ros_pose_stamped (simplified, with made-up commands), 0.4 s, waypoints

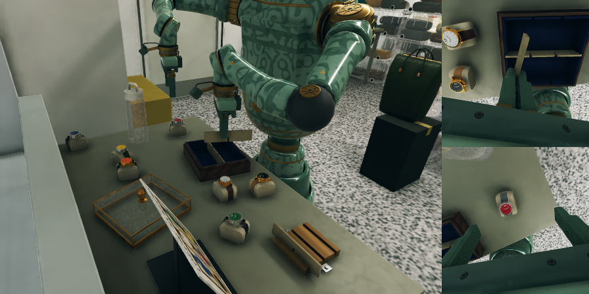R 367 -242 176, -1 -1 -100, -28 -96 1, 110. L 345 91 135, 0 1 -100, -41 -91 -1, 3. Base. Camera 783 761 539, -47 -73 -49, -85 52 3
right_pose: {position: {x: 0.3670, y: -0.2420, z: 0.1758}, orientation: {x: 0.990, y: -0.141, z: -0.003, w: 0.003}}
right_gripper: {position: 0.1100}
left_pose: {position: {x: 0.3452, y: 0.0915, z: 0.1350}, orientation: {x: -0.978, y: 0.207, z: 0.002, w: 0.004}}
left_gripper: {position: 0.0031}
base: {forward: 0.0000, left: 0.0000, turn_left: 0.000}

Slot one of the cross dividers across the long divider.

right_pose: {position: {x: 0.3660, y: -0.2414, z: 0.1764}, orientation: {x: 0.990, y: -0.141, z: -0.003, w: 0.003}}
left_pose: {position: {x: 0.3453, y: 0.0115, z: 0.1050}, orientation: {x: -0.996, y: 0.090, z: -0.001, w: 0.001}}
left_gripper: {position: 0.0000}
base: {forward: 0.0001, left: 0.0004, turn_left: 0.001}
